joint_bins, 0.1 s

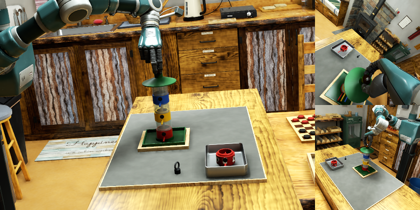R joints 119 3 -119 70 -76 106 -40, 581 -18 272, 0 1 -100, 7 -100 -1, 24, tips 14 27 124, 23 67 125, 6 67 125, -10 41 57, -22 40 52. Torso joints 728. Base. Camera 790 -1611 644, -13 95 -30, 99 11 -10

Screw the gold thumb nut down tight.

129 125 124 123 134 129 131 61 128 125 128 128 129 128 128 130 128 128 128 128 128 128 128 128 128 128 128
